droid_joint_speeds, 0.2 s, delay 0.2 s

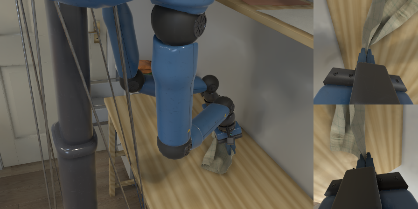R joints -29 2 90 -14 -79 -45, 477 -59 889, 32 -9 -94, 91 -25 33, 7. L joints -14 4 88 1 -73 -92, 523 103 891, 32 -9 -94, -91 25 -33, 6. Torso joints 821. Base. Camera -234 -774 1665, 38 76 -52, 91 -41 7

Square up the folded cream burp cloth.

[-0.03, -0.02, -0.03, 0.00, 0.01, 0.03, 0.92, -0.01, -0.02, -0.03, -0.01, 0.01, 0.01, 0.95, 0.000, 0.000, 0.000, 0.00]
